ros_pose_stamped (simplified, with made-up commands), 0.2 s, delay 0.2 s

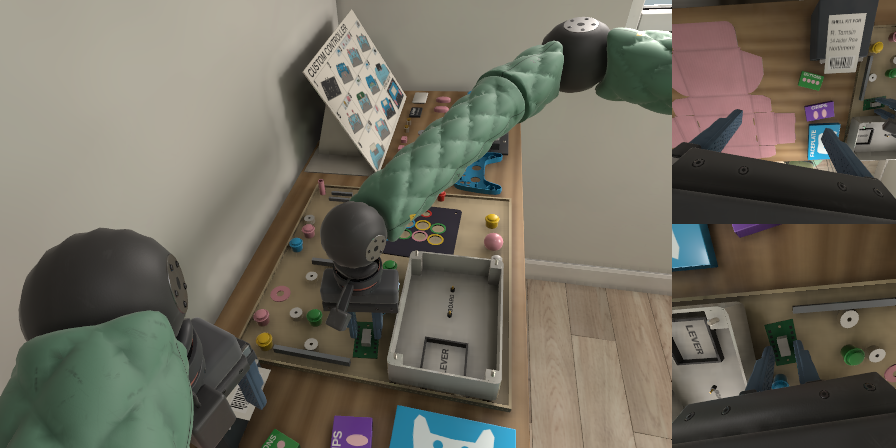R 770 90 834, 0 0 -100, 91 41 -1, 28. L 742 394 1043, 0 0 -100, 0 -100 0, 110. Base. Camera 514 461 1447, 46 -61 -65, -84 -52 -11
right_pose: {position: {x: 0.7699, y: 0.0901, z: 0.8339}, orientation: {x: -0.542, y: -0.841, z: 0.002, w: 0.001}}
right_gripper: {position: 0.0276}
left_pose: {position: {x: 0.7416, y: 0.3937, z: 1.0430}, orientation: {x: 1.000, y: 0.000, z: -0.001, w: 0.000}}
left_gripper: {position: 0.1100}
base: {forward: 0.0000, left: 0.0000, turn_left: 0.000}

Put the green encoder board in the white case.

right_pose: {position: {x: 0.7695, y: 0.0905, z: 0.8261}, orientation: {x: -0.542, y: -0.841, z: 0.002, w: 0.001}}
left_pose: {position: {x: 0.7415, y: 0.3937, z: 1.0431}, orientation: {x: 1.000, y: 0.000, z: 0.000, w: 0.000}}
base: {forward: 0.0001, left: 0.0000, turn_left: 0.000}
